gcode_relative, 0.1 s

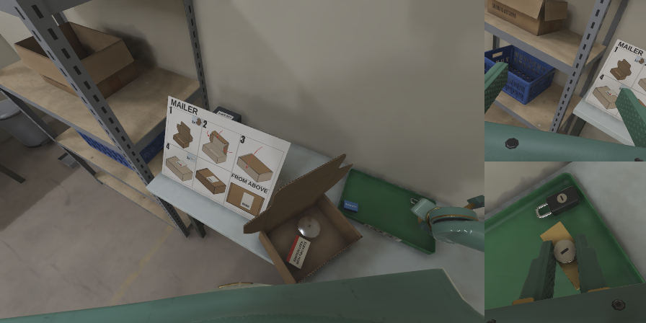R 292 -589 82, 38 -52 -76, -81 -58 -1, 21. L 196 492 326, 98 -16 -10, -15 -99 6, 110. Base. Camera 102 -7 693, 58 -6 -81, -10 -100 0

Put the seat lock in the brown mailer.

T1 G91 G1 X1.1 Y22.9 Z4.4 A0.0 B0.3 C2.1 S13.5
